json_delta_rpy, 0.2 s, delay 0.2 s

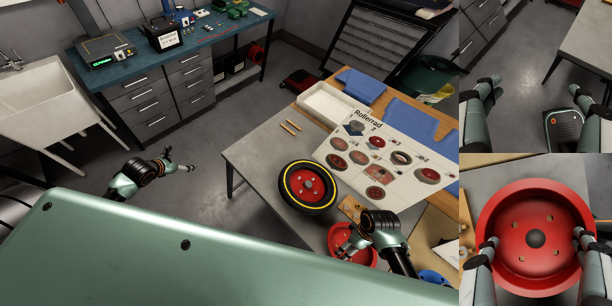R 255 -445 35, -20 -20 -96, -71 70 0, 121, tips 0 -70 147, 12 69 148, -12 69 148. L 402 300 151, 60 -11 -79, -18 -98 0, 107, tips 0 63 145, 12 -61 147, -12 -62 147. Base. Camera 117 16 797, 50 12 -86, 23 -97 0

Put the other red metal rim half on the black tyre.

{"right": {"position": {"x": 4.9, "y": -1.0, "z": 18.7}, "rotation": {"roll": -0.8, "pitch": -1.2, "yaw": -1.5}, "grip": 1.00, "thumb": {"thumb_x": 0.0, "thumb_y": -1.5, "thumb_z": -0.8}, "index": {"index_x": 0.0, "index_y": 1.0, "index_z": 0.0}, "middle": {"middle_x": 0.0, "middle_y": 1.5, "middle_z": -1.0}}}
